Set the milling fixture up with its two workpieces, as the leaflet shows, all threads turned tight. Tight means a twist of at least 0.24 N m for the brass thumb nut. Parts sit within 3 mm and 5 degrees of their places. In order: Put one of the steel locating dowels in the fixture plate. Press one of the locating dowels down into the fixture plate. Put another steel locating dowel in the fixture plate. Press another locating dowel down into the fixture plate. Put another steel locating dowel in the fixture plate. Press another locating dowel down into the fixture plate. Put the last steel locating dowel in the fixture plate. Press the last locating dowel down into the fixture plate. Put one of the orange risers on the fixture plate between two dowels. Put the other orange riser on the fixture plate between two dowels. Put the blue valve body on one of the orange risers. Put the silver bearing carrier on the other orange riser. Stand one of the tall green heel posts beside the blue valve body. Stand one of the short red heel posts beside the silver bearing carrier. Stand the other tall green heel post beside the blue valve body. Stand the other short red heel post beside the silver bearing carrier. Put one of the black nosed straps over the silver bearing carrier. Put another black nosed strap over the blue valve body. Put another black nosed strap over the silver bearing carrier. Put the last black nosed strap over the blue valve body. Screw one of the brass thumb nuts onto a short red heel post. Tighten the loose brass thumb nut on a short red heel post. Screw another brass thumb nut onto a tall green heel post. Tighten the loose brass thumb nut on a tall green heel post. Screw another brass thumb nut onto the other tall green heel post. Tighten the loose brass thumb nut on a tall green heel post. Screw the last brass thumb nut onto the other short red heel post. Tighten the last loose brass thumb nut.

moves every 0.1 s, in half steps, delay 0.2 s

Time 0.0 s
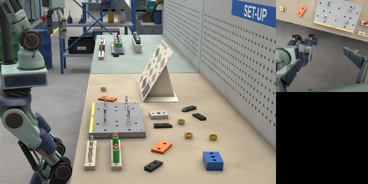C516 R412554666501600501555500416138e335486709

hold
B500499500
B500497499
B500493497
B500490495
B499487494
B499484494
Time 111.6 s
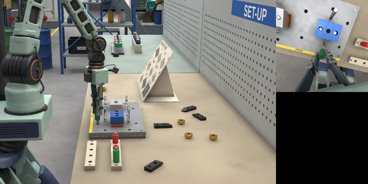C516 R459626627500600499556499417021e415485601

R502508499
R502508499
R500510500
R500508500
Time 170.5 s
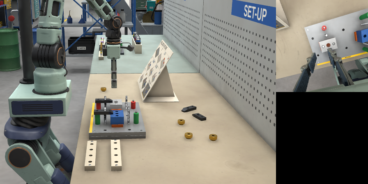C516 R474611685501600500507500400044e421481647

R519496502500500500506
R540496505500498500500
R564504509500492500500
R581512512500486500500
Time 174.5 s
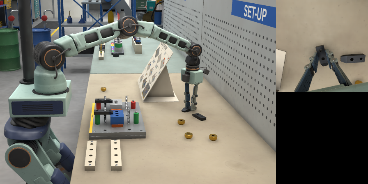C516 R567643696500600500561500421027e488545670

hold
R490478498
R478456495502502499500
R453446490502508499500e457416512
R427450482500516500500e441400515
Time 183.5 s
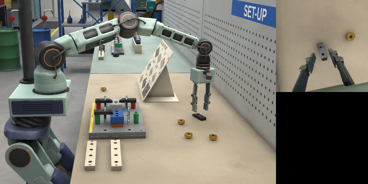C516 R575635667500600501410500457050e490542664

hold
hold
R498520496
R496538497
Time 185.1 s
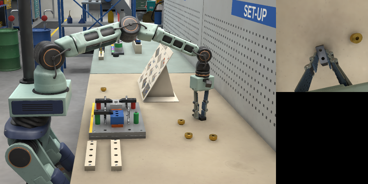C516 R575644667500600500410500456028e491546664

hold
R494476496
R482454491500498500500e477456513
R460448482500488500500
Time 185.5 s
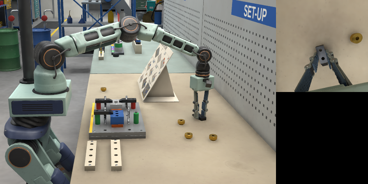C516 R575644667500600500410500456027e491546664

R438458472500478500500
R427464469500470500500
R423466466498466501500
R423470466499464503500
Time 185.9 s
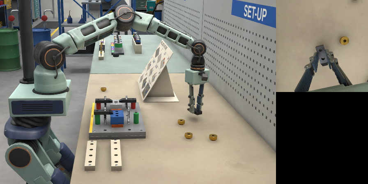C516 R567634663501600501414501448027e484532667

R423472464499464503500
R425472465499464503500
R423470466499462503500e451440482
R425470465499464503500
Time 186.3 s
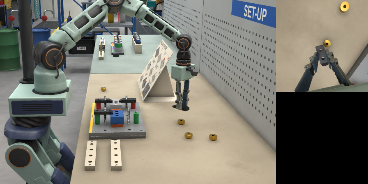C516 R550628655502600501431502428027e473514666

R428470466498466501500
R428470466498464501500
R425470465499462503500
R424472463499464503500
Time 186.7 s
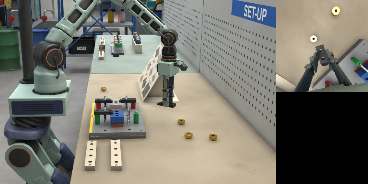C516 R536622648501600500451501413027e461501660

R427472464501466502500
R423472466501464502500
R425476465498464501500
R423486464498468501500
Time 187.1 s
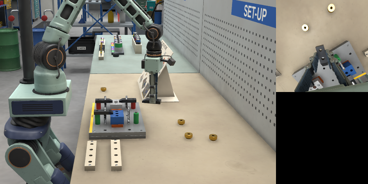C516 R517615640502600501480501402027e449490651

R428496466499474503500
R446510475499484503500
R466522485499492503500
R486518494
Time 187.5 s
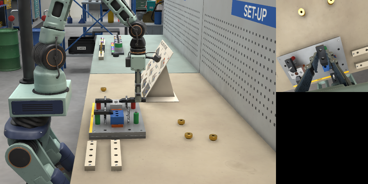C516 R501612632502600500504500400027e435482640

R496506497500500500500
hold
R500498500
R500500500
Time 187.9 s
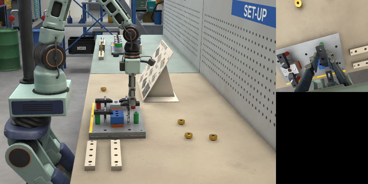C516 R496615630501600500508500400027e435482639

R499502498
R500504496
R501506497
R500508500
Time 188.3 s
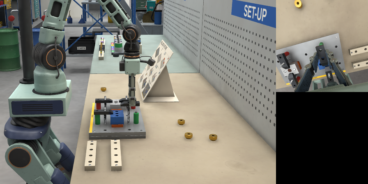C516 R496616630501600500507500400027e435482639

R500508500
R499508498
R499510498
R500510500
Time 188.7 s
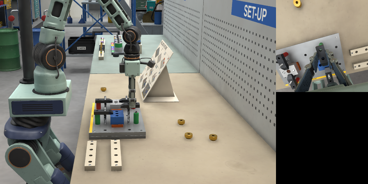C516 R496617630501600500507500400027e437483640

R500510500
R498508501
R498508501
R500508500
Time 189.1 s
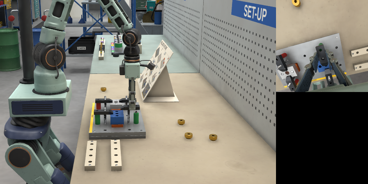C516 R496620629501600500507500400027e439484641

R502510499
R500510500
R500508500
R500508500
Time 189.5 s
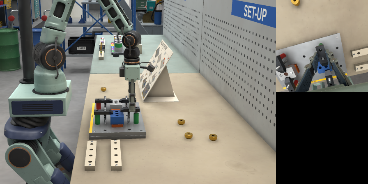C516 R496622630501600500507500400027e441484641

R500510500e511506513
R500508500e510504511
Re504502505
hold
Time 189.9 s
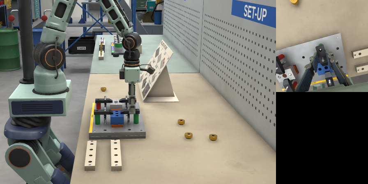C516 R496624629501600500507500400027e443485643

hold
R500506500500500500517
hold
hold
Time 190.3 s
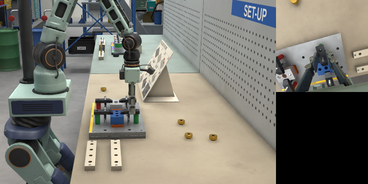C516 R496624629501600500507500400027e443485643

R500498500
hold
hold
hold
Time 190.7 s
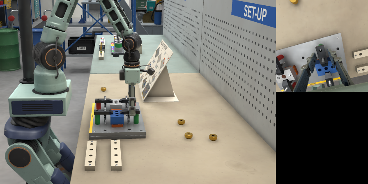C516 R496625629501600500507500400044e443485643

R500472500
R502446499500500500509
R510438497
R523450493
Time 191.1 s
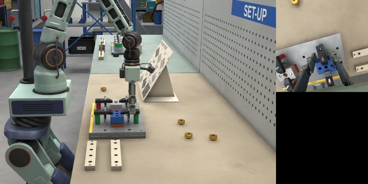C516 R496621630501600500507500400044e441485643

R553470485498496501500
R576494479498494501500
R594512474501492502500
R599520470500492500500
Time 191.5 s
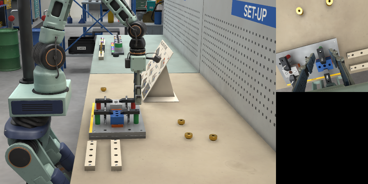C516 R504612627501600500509500400053e437483640

R601524469500490500500
R600526472499490498500
R603526470499490498500
R603526470501490497500
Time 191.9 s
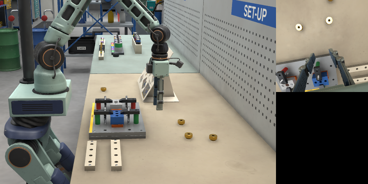C516 R526616621500600500516500401053e457492644

R603526470501490497500e576566487
R603528470501490497500
R603528470499490498500
R601526471499490498500
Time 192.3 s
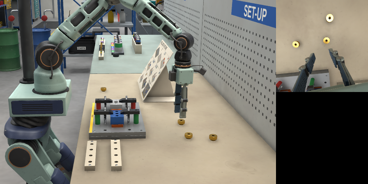C516 R549622614499600500524500403053e475506641

R601526471498490496500
R593528472500492496500
R574530479501496497500
R548530485499498498500
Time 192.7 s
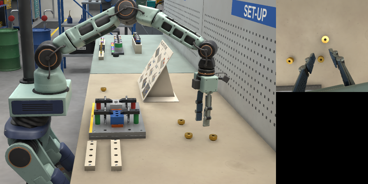C516 R568627609499600500530500405053e490525634

R526520494
hold
R502498499501500497500
hold
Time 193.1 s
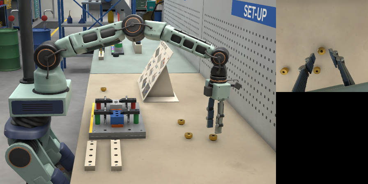C516 R579633605499600500533500405053e497541628

R500502500
R499520503
R499538503501500497500
R499544503
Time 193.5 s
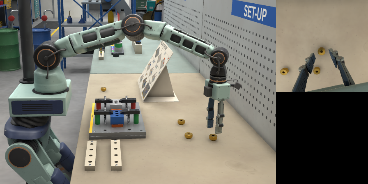C516 R579634605500600500533500405053e497540628

R498536501
R500518500
hold
R500500500
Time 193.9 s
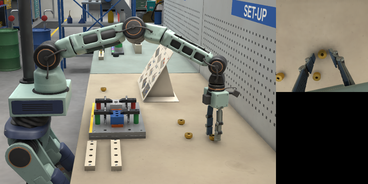C516 R579642606501600501533500405053e498543628

R500500500500500500466
hold
hold
hold
hold
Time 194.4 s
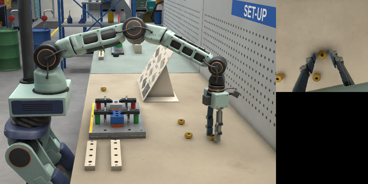C516 R579642606501600501533500405045e498543628

hold
hold
hold
hold
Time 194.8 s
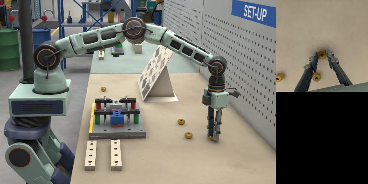C516 R579642606501600501533500405031e498543628

hold
R495478504
R487456511
R469452524500494500500
R451466537501486502500e469434542
R436474551499478503500e459424549
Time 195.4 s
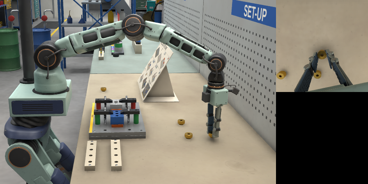C516 R578638607502600501533500405030e497539629

R428476557498470501500e454422542
R424478559500466500500
R424480559501466502500
R424480559500466504500
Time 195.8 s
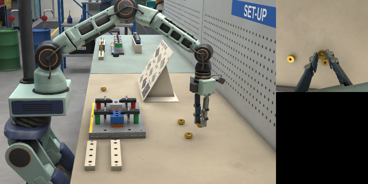C516 R565631617502600500548499412030e488522638

R425480561499466503500
R426480558501466502500
R426478558501464502500
R426478558501464502500
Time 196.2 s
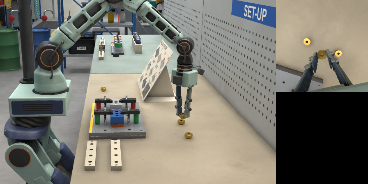C516 R548627630502600501569499427030e476507644

R424480559499466503500
R426480558499466503500
R424480559501464502500
R424478559501466502500
